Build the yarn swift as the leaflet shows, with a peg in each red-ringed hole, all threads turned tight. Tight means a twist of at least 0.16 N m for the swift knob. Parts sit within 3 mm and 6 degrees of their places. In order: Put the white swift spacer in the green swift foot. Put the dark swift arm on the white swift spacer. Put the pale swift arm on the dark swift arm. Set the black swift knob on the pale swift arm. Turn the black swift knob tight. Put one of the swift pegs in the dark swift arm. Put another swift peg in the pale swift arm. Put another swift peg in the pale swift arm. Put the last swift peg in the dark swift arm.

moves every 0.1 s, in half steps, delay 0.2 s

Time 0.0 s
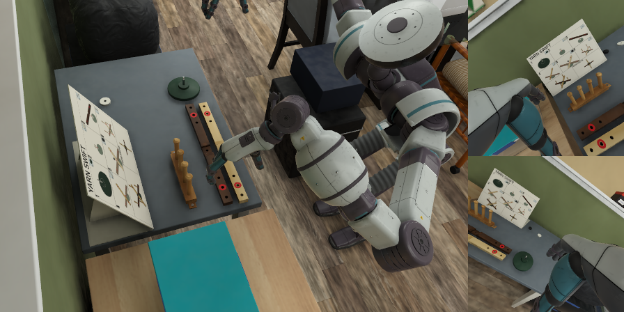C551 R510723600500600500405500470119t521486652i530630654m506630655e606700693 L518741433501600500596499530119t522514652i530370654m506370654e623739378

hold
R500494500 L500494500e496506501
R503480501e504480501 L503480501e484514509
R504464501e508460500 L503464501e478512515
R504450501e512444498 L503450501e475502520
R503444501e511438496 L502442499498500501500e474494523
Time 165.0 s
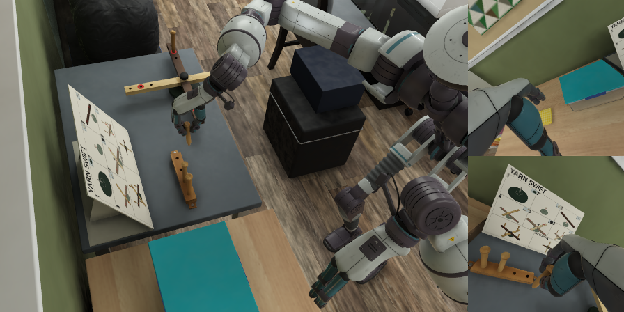C551 R482758490499600500400499494002t522546652i534572655m509563653e547714599 L572713345501600501582499557119t522514652i530370654m506370654e673734332

R536492610
R536492610
R534492611
R534492611e593518576
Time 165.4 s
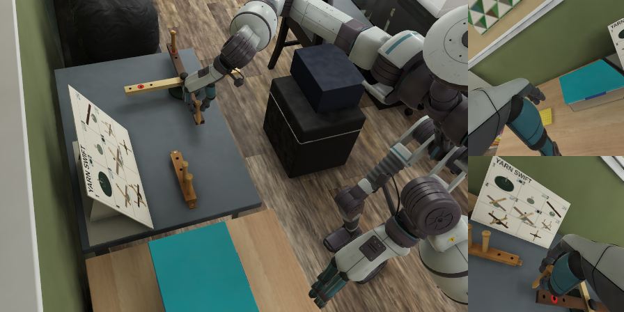C551 R489756513499600500400499495002t522546652i534572655m509563653e562716618 L571713345501600501582499557119t522514652i530370654m506370654e673734332

R534492611499500498500e597524569 Le496502501
R536492610
R534490609
R536494610t501512496i498488496
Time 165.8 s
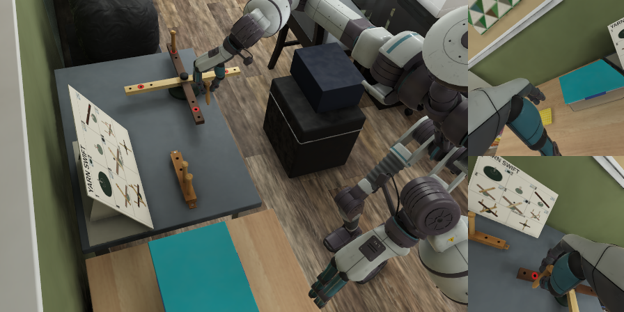C551 R496755536499600500400499495002t522546652i534572655m509563653e582720634 L571713345501600501582499557119t522514652i530370654m506370654e673735332

R534490611e599524543
R534490611e602528540
R534492611e597528531
R532494605e589524523
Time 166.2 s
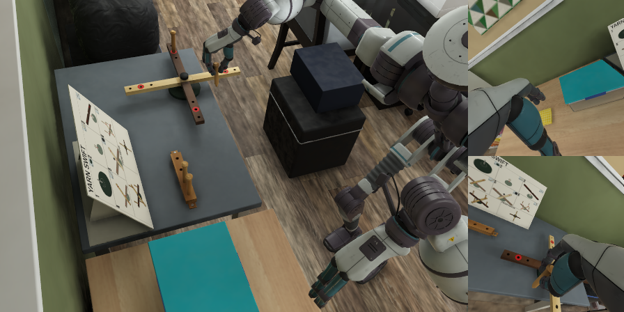C551 R504753559499600500400499495002t522546652i535571655m509564653e603725644 L571713345501600501582499557119t522514652i530370654m506370654e673735332

R530498591e579520518
R525504574e562516510
R517512555m500500501
R509520537
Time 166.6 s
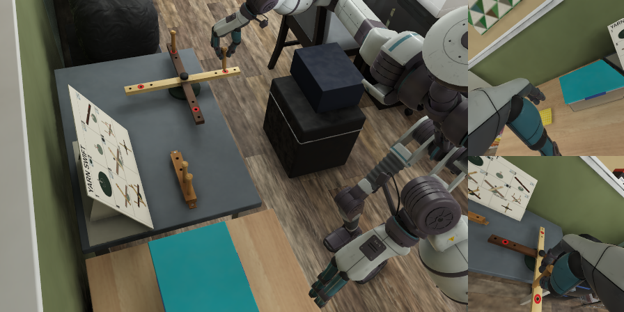C551 R510752580499600500400499495002t522546652i535571655m509564653e622730650 L572713345501600501582499557119t522514652i530370654m506370654e672735332

R506524519501500497500
R502516506
R500510500
R500506500
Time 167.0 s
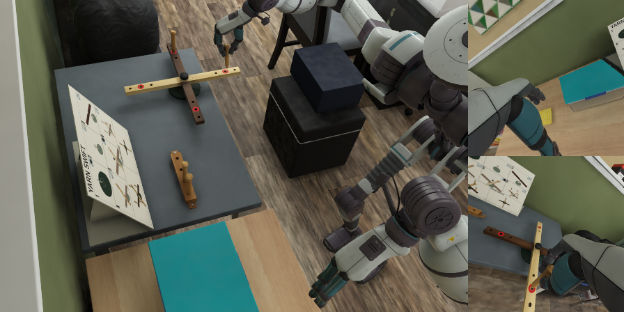C551 R512756586500600500400500495002t522546652i535571655m509564654e630732651 L572713345501600500582499557119t522514652i530370654m506370654e673735332

hold
hold
hold
R501502502499500503500
R503506503498500507500t502512497
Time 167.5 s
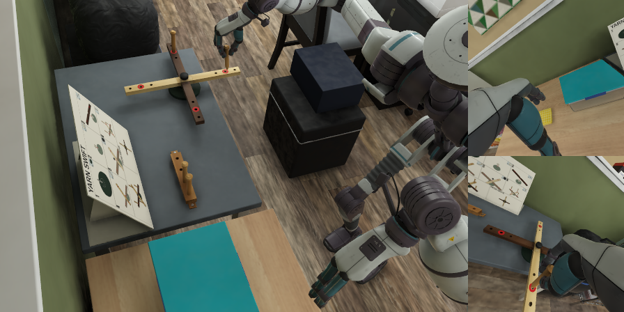C551 R512757586500600500400500495002t522546652i535571655m509564654e630732651 L571713345501600500582499557119t522514652i530370654m506370654e673735332

R504508507499500509500
R504508507499500509500
R504508507497500509500i497488495
R504510507497500509500
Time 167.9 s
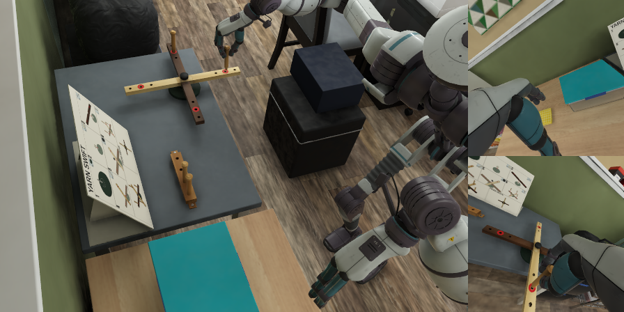C551 R512758587496600499400496495002t522546653i535572655m509564654e633733652 L571713345501600501582499557119t522514652i530370654m506370654e673735332

R504510505498500507500e518514499
R501510502e506512498
R498512501
R498512501
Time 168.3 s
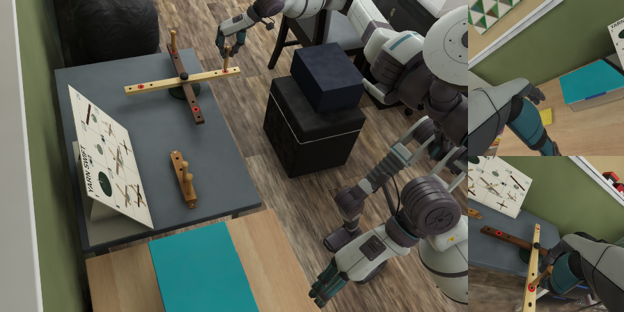C551 R513760588491600498401491495002t522546653i535571655m509564654e639735652 L572713345501600500582499557119t522514652i530370654m506370654e673735332

R501512502
R502510499
R502510499
R499512498
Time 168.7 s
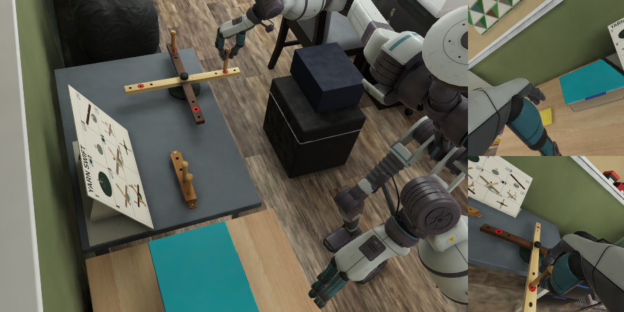C551 R513762589491600498401491495002t522546653i535571655m509564654e639736652 L571713345501600500582499557119t522514652i530370654m506370654e672735332

R500512500
R500498500
hold
hold
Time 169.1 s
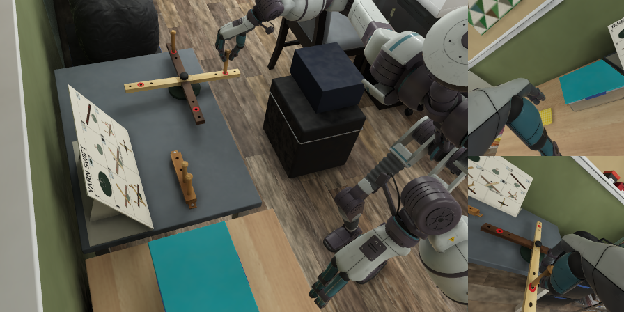C551 R513764588490600498401490495002t522545653i535571654m509564654e640736652 L572713345501600501582499557119t522514652i530370654m506370654e672735332

hold
R500500500
Rt503512496m500501500
hold
R500496500t503511496i497489496
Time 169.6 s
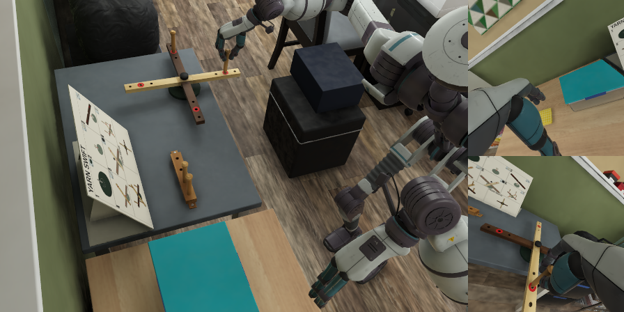C551 R513763588491600498401490495002t522545653i535571655m509564654e640736652 L572713345501600500582499557119t522514652i530370654m506370654e672735332

R500488500t503507497i497492497
R500482500
R500480500502500499500t503508498i498490497
R498486501t502508498m500502501
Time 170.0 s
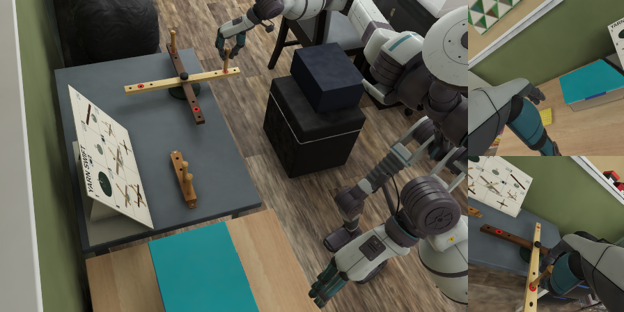C551 R513762588491600498401491495002t522545652i534572655m509564654e640735652 L571713345501600500582499557119t522514652i530370654m506370654e672735332

R498494501
R500498500
hold
hold
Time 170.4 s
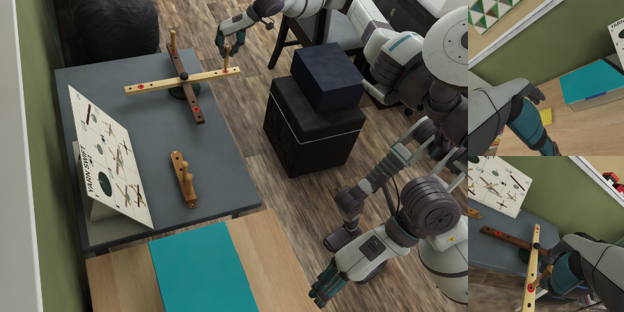C551 R513759589491600499401491495003t522545653i534572655m508564654e638734652 L571713345501600500582499557119t522514652i530370654m506370654e672735332

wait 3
R500504500
R502508499
R502512499e506508500
R502512499e504508501
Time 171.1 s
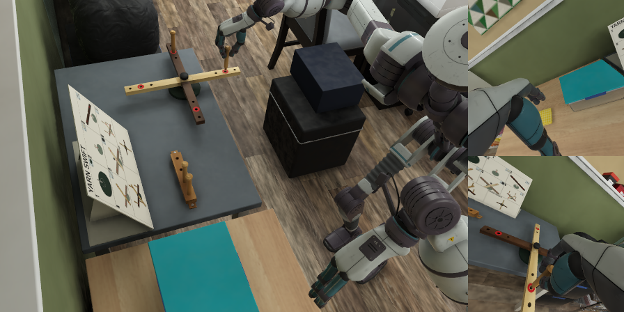C551 R513760588491600499401491495003t522545653i534572655m508564654e639734652 L571713345501600500582499557119t522514652i530370654m506370654e672735332

R499512498e500502500
R499512498e500504500
R497508499
R501512502
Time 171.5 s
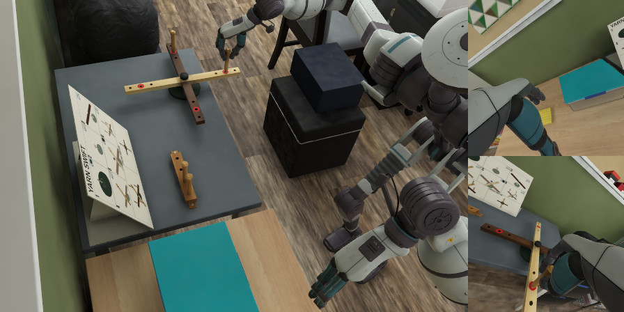C551 R513762588491600499401491495003t522545653i534572655m508564654e639735652 L571714345501600501582499557119t522514652i530370654m506370654e672736332

R503512501
R500508500
R499506498
hold
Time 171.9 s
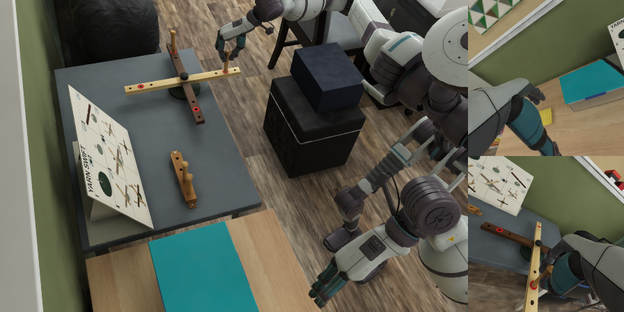C551 R513764588491600499401491495003t522545653i534572655m508564654e640735652 L571713345501600500582499557119t522514652i530370654m506370654e672735332

hold
hold
Rt501505499i498494498m500501500
Rt500501500i500499500m500501500
Rt500499500i500501500
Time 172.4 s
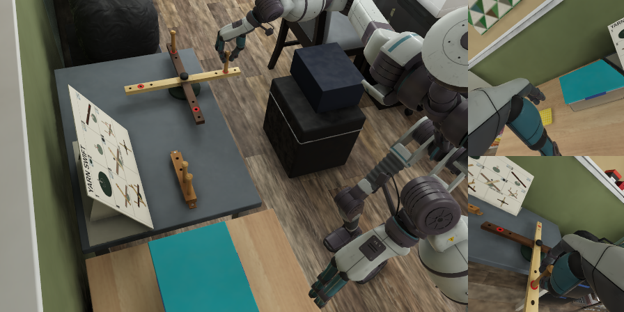C551 R513765588491600499401491495003t522545653i534572655m508564654e640735652 L571713345501600500582499557119t522514652i530370654m506370654e672735332

hold
Ri500500499m500501500
Rt500499500i500501500m500502501
Rt500496500i500503500m500505501
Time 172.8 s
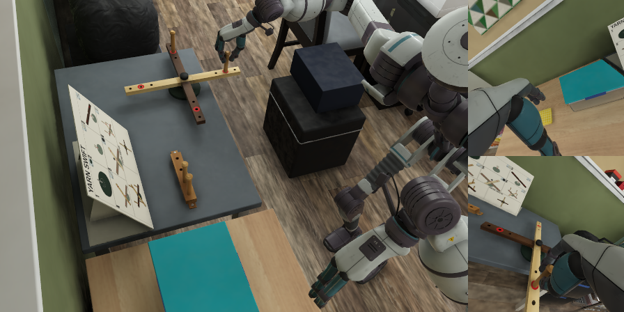C551 R513765588491600499401491495005t522543653i535574655m508565654e640735652 L571713345501600500582499557119t522514652i530370654m506370654e672735332

Rt500491500i499507500m500513500
Rt500489500i499509499m500516500
Rt500489500i499509499m501515500
Rt500494500
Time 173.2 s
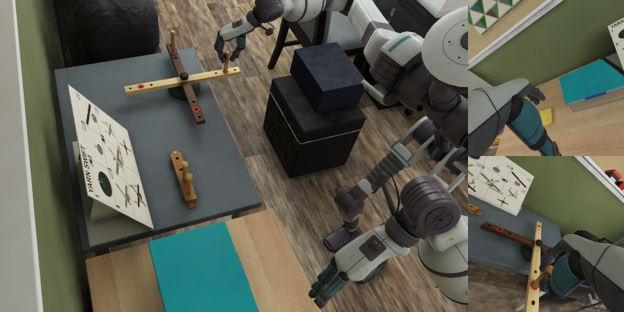C551 R513765588491600499401491495015t522539653i535577655m508571654e640735652 L571713345501600500582499557119t522514652i530370654m506370654e672735332

Rt500498500
Rm500501500
Rt500501500
R500498500
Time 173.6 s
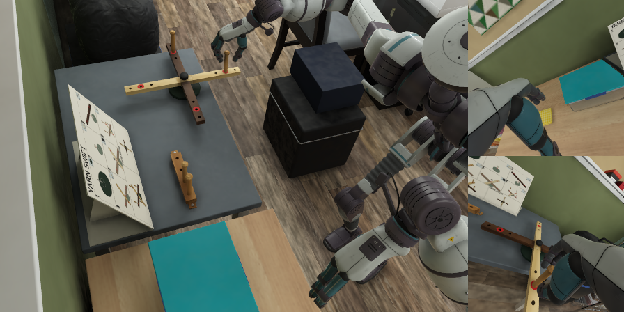C551 R513765588491600499401491495036t522529653i534586654m509585654e640735652 L571713345501600500582499557119t522514652i530370654m506370654e672735332

R500488500
R500478500
R500468500e496500501
R500454500e492500500
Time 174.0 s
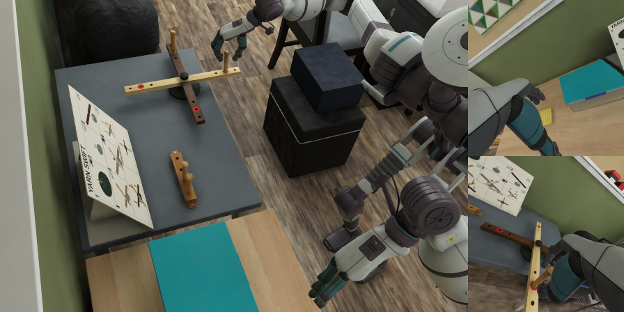C551 R513763588491600499401491495035t522530653i534586654m509586654e640735652 L571713345501600500582499557119t522514652i530370654m506370654e672735332

R498438501e481494500
R497426497e470492499
R494422481e455488497
R489428457e439480494
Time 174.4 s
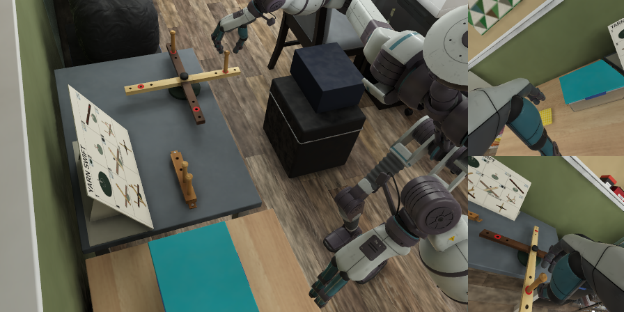C551 R513753588491600498401491495035t522530653i534586654m509586654e637734652 L572713345501600500582499557119t522514652i530370654m506370654e673734332

R481458426e421476489
R474484401501498497500e410470486
R471506392e404470479
R471510392501500497500e402474474
